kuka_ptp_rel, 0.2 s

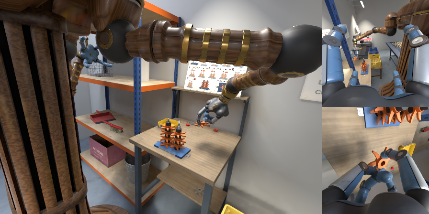R joints 72 88 -107 106 108 -59 -18, 613 -336 162, 3 45 -89, 73 60 32, 0, tips 0 23 147, 37 -3 180, -3 34 179, 28 1 109. L joints 89 30 -38 134 151 -97 106, 299 302 551, -6 -100 4, -74 7 67, 195, tips 0 110 179, 110 0 179, 0 -110 179, -110 0 179. Torso joints 401. Base. Camera -200 -653 495, 74 61 -28, 65 -76 4

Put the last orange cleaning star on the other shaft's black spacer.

R: PTP_REL {A1 2.51, A2 2.68, A3 1.09, A4 7.22, A5 0.27, A6 -0.07, A7 2.69}
L: PTP_REL {A1 -0.11, A2 0.35, A3 0.09, A4 -0.01, A5 0.13, A6 0.32, A7 0.05}
SET_torso({t1 -2.3})
